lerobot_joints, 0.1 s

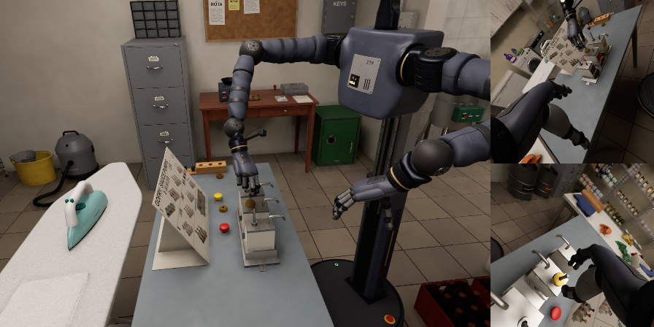R joints 94 16 -140 78 -10 23 92, 530 -35 206, 0 0 -100, 5 100 0, 42, tips 15 18 124, 23 75 125, 6 75 125, -10 40 66, -22 39 59. L joints 74 91 -91 109 114 -46 -51, 420 381 327, 0 0 -100, -57 82 0, 96, tips 15 12 123, 21 -106 124, 4 -106 125, -13 -107 122, -28 -104 102. Torso joints 937. Base. Camera 934 839 807, -36 -81 -46, -91 41 -2
{"right_j1.pos": 93.7, "right_j2.pos": 15.6, "right_j3.pos": -140.5, "right_j4.pos": 77.9, "right_j5.pos": -9.9, "right_j6.pos": 22.8, "right_j7.pos": 91.6, "right_grip.pos": 44, "right_thumb_x.pos": 15.1, "right_thumb_y.pos": 18.2, "right_thumb_z.pos": 124.1, "right_index_x.pos": 23.4, "right_index_y.pos": 75.2, "right_index_z.pos": 124.9, "right_middle_x.pos": 5.9, "right_middle_y.pos": 75.0, "right_middle_z.pos": 125.1, "right_ring_x.pos": -9.8, "right_ring_y.pos": 40.1, "right_ring_z.pos": 66.0, "right_little_x.pos": -21.6, "right_little_y.pos": 39.4, "right_little_z.pos": 59.1, "left_j1.pos": 73.6, "left_j2.pos": 90.6, "left_j3.pos": -91.0, "left_j4.pos": 109.2, "left_j5.pos": 113.6, "left_j6.pos": -46.0, "left_j7.pos": -51.1, "left_grip.pos": 100, "left_thumb_x.pos": 15.1, "left_thumb_y.pos": 12.0, "left_thumb_z.pos": 123.1, "left_index_x.pos": 21.1, "left_index_y.pos": -105.7, "left_index_z.pos": 124.2, "left_middle_x.pos": 4.0, "left_middle_y.pos": -106.2, "left_middle_z.pos": 125.3, "left_ring_x.pos": -12.5, "left_ring_y.pos": -106.9, "left_ring_z.pos": 121.5, "left_little_x.pos": -28.1, "left_little_y.pos": -104.4, "left_little_z.pos": 102.2, "t1.pos": 936.9, "forward.pos": 0.0, "left.pos": 0.0, "turn_left.pos": 0.0}

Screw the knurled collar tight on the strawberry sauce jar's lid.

{"right_j1.pos": 101.2, "right_j2.pos": 17.8, "right_j3.pos": -139.5, "right_j4.pos": 83.8, "right_j5.pos": -14.9, "right_j6.pos": 24.7, "right_j7.pos": 99.8, "right_grip.pos": 44, "right_thumb_x.pos": 15.2, "right_thumb_y.pos": 17.5, "right_thumb_z.pos": 124.2, "right_index_x.pos": 23.3, "right_index_y.pos": 75.3, "right_index_z.pos": 124.9, "right_middle_x.pos": 5.9, "right_middle_y.pos": 75.1, "right_middle_z.pos": 125.0, "right_ring_x.pos": -9.8, "right_ring_y.pos": 40.2, "right_ring_z.pos": 66.2, "right_little_x.pos": -21.4, "right_little_y.pos": 39.4, "right_little_z.pos": 59.1, "left_j1.pos": 73.8, "left_j2.pos": 90.7, "left_j3.pos": -90.8, "left_j4.pos": 109.3, "left_j5.pos": 113.6, "left_j6.pos": -46.3, "left_j7.pos": -50.9, "left_grip.pos": 100, "left_thumb_x.pos": 15.1, "left_thumb_y.pos": 12.0, "left_thumb_z.pos": 123.1, "left_index_x.pos": 21.1, "left_index_y.pos": -105.7, "left_index_z.pos": 124.2, "left_middle_x.pos": 4.0, "left_middle_y.pos": -106.2, "left_middle_z.pos": 125.3, "left_ring_x.pos": -12.5, "left_ring_y.pos": -106.9, "left_ring_z.pos": 121.5, "left_little_x.pos": -28.1, "left_little_y.pos": -104.4, "left_little_z.pos": 102.2, "t1.pos": 934.4, "forward.pos": 0.2, "left.pos": 0.0, "turn_left.pos": 0.0}
